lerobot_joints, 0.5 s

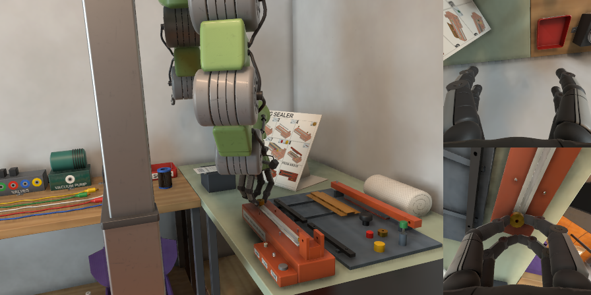R joints -64 -13 43 72 134 129 -5, 250 153 70, 0 0 -100, -92 -40 0, 16, tips 18 -16 146, 18 16 146, -18 5 141, -18 -4 141. L joints 80 23 61 39 129 137 42, 185 771 328, 5 25 -97, -99 12 -1, 126, tips 18 74 147, 18 -74 147, -18 -74 147, -18 74 147. Torso joints 814. Base. Camera -116 -852 472, 25 94 -22, 96 -27 -6
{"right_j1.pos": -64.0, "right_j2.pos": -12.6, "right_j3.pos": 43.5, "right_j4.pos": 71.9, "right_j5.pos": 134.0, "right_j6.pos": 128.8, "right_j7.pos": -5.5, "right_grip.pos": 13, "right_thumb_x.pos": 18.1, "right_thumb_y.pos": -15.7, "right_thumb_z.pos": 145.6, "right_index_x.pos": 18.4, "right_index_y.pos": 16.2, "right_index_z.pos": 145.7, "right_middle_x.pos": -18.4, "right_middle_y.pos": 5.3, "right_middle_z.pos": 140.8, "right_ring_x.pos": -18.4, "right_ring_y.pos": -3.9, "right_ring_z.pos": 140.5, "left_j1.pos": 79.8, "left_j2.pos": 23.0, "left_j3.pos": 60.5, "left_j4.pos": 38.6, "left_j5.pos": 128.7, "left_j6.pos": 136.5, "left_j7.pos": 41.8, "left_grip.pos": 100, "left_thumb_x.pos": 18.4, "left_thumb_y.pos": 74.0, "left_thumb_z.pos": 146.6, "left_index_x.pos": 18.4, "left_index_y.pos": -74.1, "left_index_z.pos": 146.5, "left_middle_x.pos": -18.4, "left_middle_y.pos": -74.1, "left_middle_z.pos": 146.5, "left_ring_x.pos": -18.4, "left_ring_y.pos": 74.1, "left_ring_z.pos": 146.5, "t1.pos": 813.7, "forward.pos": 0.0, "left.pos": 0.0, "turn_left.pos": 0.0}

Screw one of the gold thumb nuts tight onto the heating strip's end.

{"right_j1.pos": -63.5, "right_j2.pos": -10.3, "right_j3.pos": 40.5, "right_j4.pos": 73.4, "right_j5.pos": 132.9, "right_j6.pos": 130.0, "right_j7.pos": 14.4, "right_grip.pos": 1, "right_thumb_x.pos": 17.9, "right_thumb_y.pos": 18.9, "right_thumb_z.pos": 123.9, "right_index_x.pos": 18.4, "right_index_y.pos": -31.0, "right_index_z.pos": 111.7, "right_middle_x.pos": -18.4, "right_middle_y.pos": -28.5, "right_middle_z.pos": 115.8, "right_ring_x.pos": -18.4, "right_ring_y.pos": 29.0, "right_ring_z.pos": 115.5, "left_j1.pos": 79.8, "left_j2.pos": 23.1, "left_j3.pos": 60.3, "left_j4.pos": 38.6, "left_j5.pos": 128.8, "left_j6.pos": 136.4, "left_j7.pos": 41.9, "left_grip.pos": 100, "left_thumb_x.pos": 18.4, "left_thumb_y.pos": 74.0, "left_thumb_z.pos": 146.6, "left_index_x.pos": 18.4, "left_index_y.pos": -74.1, "left_index_z.pos": 146.5, "left_middle_x.pos": -18.4, "left_middle_y.pos": -74.1, "left_middle_z.pos": 146.5, "left_ring_x.pos": -18.4, "left_ring_y.pos": 74.1, "left_ring_z.pos": 146.5, "t1.pos": 813.9, "forward.pos": 0.0, "left.pos": 0.0, "turn_left.pos": 0.0}
